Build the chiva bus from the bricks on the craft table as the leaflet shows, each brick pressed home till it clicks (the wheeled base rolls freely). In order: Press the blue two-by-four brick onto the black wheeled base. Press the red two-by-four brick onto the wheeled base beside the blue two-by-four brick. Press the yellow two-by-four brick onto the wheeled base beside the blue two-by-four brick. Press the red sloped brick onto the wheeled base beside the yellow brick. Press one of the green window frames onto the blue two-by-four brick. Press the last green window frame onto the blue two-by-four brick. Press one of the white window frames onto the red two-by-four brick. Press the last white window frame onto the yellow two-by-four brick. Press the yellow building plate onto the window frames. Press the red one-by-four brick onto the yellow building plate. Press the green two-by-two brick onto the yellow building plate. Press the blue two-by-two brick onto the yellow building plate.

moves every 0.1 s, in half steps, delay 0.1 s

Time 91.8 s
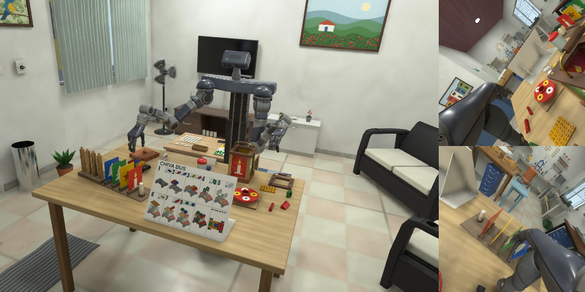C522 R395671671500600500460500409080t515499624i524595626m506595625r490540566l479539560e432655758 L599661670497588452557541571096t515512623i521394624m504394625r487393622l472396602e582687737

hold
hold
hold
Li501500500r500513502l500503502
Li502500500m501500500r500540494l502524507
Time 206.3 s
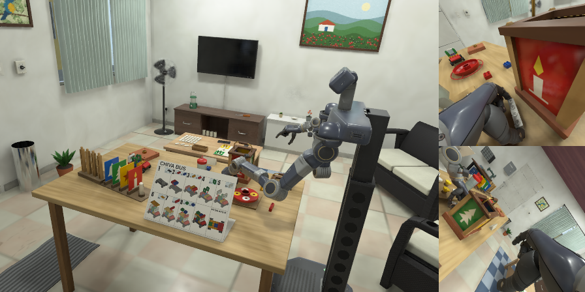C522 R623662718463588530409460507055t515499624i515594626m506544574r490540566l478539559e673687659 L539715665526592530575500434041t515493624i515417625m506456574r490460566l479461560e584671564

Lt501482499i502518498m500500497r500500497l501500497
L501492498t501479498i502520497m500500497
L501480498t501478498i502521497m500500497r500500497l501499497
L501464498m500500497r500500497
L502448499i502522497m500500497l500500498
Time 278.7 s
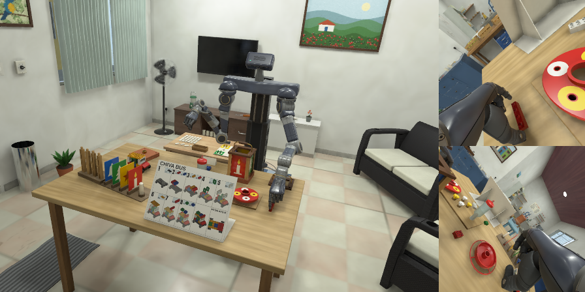C522 R465661735471588462496459409020t516522607i517572608m506543574r490540566l479539559e523687787 L591714603500600500540500592050t515497625i515407626m506456574r490460566l479461559e637667696

L499518502
Lt500506499
L501502502
hold
hold
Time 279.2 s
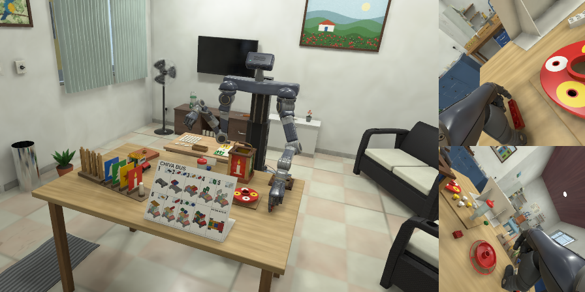C522 R465661735471588462496459409020t516522607i517572608m506543574r490540566l479539559e523687787 L591717603500600500540500592056t515501625i515405626m506456575r490460566l479461560e636668697

hold
L499498502t500495500i500505500
hold
Lt500495500
Lt500495500i500504500
Lt500495500i500505500
Lt500495500
Lt500496500i500505500
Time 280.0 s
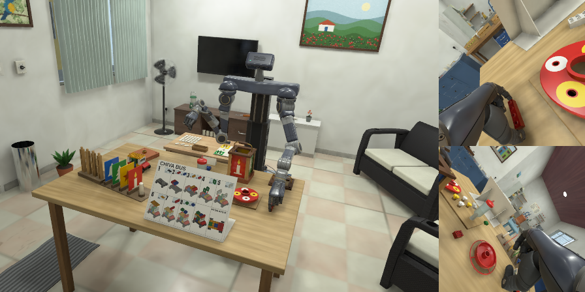C522 R465661735471588462496459409020t516522607i517572608m506543574r490540566l479539559e523687787 L591717603500600500540500592045t515494624i515412626m506456575r490460566l479461560e636668697

Lt500496500i500505500
Lt500501500i499500500
Lt500493500i500506500m500500499r500500499l500500499
Lt501485499i501514499m500500497r500500497l500500497
Lt501479498i502520498l501500497
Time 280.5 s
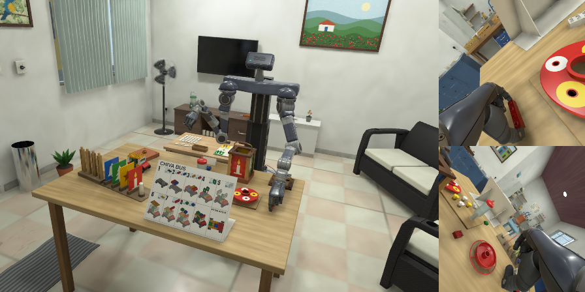C522 R465661735471588462496459409020t516522607i517572608m506543574r490540566l479539559e523687787 L591717603500600500540500592040t515491624i515416626m506456574r490460566l479461560e636668697

L501492502i502520498m500500497r500500497
L501480502t501479497i502521497m500500497r500500497l501499498
L499464502m500500497l500500498
L500448500m500500497r500500497l500500498
L506446508496500501500m500500497r500500497l500500498e518496501
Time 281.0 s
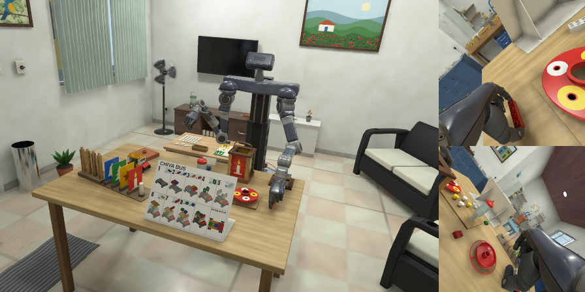C522 R465661735471588462496459409020t516522607i517572608m506543574r490540566l479539559e523687787 L591712603500600500540500592038t515490624i515417625m506456569r490460561l479460556e637667696

L515456522487502503500
L526462542478504505500m500500497r500499497l500499498
L535452557470504504500
L542438567466504503500m500500497l500499498
L545432572468506502500
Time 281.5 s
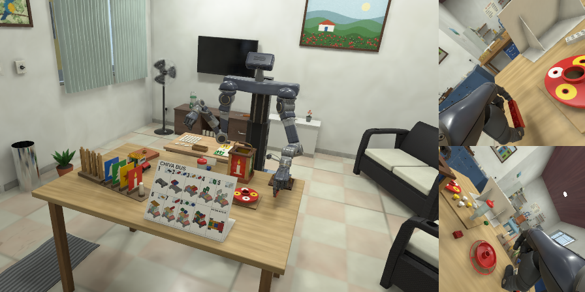C522 R465661735471588462496459409020t516522607i517572608m506543574r490540566l479539559e523687787 L597698612497598481541519589038t515490624i515417625m506456565r490459558l478459553e643675708

L545432574475506500500m500499498r499499499l500499498
L545432572482506499500
L548432570488506497500
L546432570495506495500r500498499
L546432570502506494500
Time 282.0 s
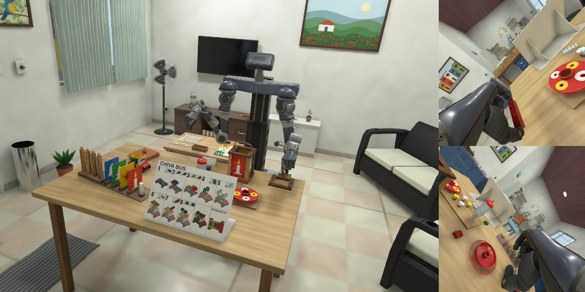C522 R465661735471588462496459409020t516522607i517572608m506543574r490540566l479539559e523687787 L610679631495592462546536581039t515490624i515417625m506455563r490458556l478458551e642684731

L546432568502504494500
L546430568502504494500e528492495
L546430570502506494500e538486487
L546432570501506496500
L548432570499506498500
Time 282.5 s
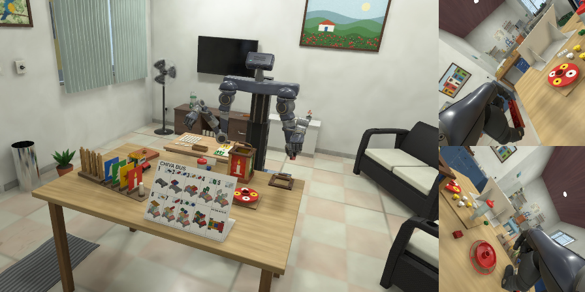C522 R465661735471588462496459409020t516522607i517572608m506543574r490540566l479539559e523687787 L623660649498592461551534579039t515490624i515417625m506455563r490457556l478458551e646683733

L548430570494508498500
L546430570492508498500
L541436565492506498500
L536448553492504500500
L525464538494504500500
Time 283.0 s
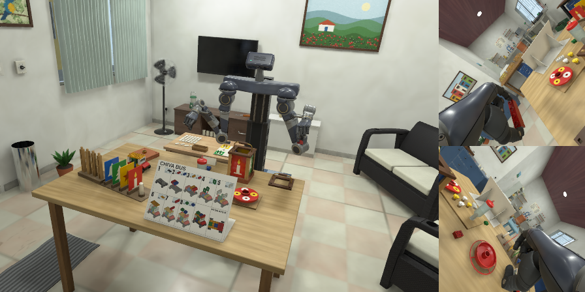C522 R465661735471588462496459409020t516522607i517572608m506543574r490540566l479539559e523687787 L635642667498589455555539574039t515490624i515417625m506455563r490457556l478458551e657678731

L515478522
L508488510498502499500
hold
hold
hold
Lt502479497 B500498500
